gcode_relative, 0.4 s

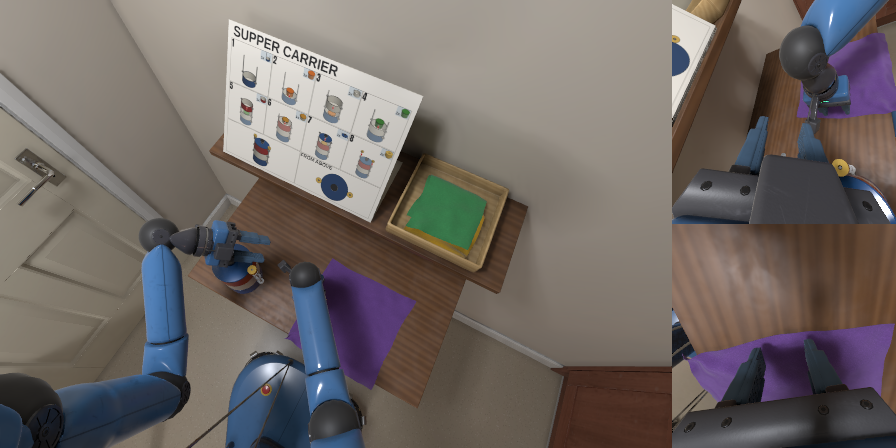R 439 93 38, 0 0 -100, 100 0 0, 49. L 446 222 275, 45 -71 -54, -77 0 -64, 39. Base. Camera 293 -52 1037, 36 17 -92, 47 -88 2

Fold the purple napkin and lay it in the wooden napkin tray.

T1 G91 G1 X0.0 Y2.4 Z-2.4
